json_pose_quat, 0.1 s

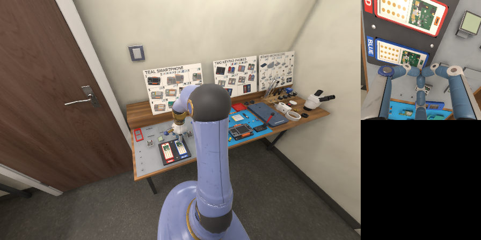R 466 -24 36, 0 -1 -100, 98 -20 0, 5, tips 0 -11 132, 9 5 132, -9 5 132. Base. Camera 18 124 648, 69 -23 -69, -32 -95 0
{"arm": {"position": [0.466, -0.024, 0.036], "rotation": [0.002, 0.775, 0.633, -0.002], "gripper": 0.005, "thumb": [0.000, -0.011, 0.132], "index": [0.009, 0.005, 0.132], "middle": [-0.009, 0.005, 0.132]}, "base": [0.000, 0.000, 0.000]}

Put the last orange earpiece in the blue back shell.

{"arm": {"position": [0.466, -0.013, 0.029], "rotation": [0.002, 0.714, 0.700, -0.002], "gripper": 0.000, "thumb": [0.000, -0.008, 0.131], "index": [0.005, 0.003, 0.130], "middle": [-0.007, 0.004, 0.130]}}
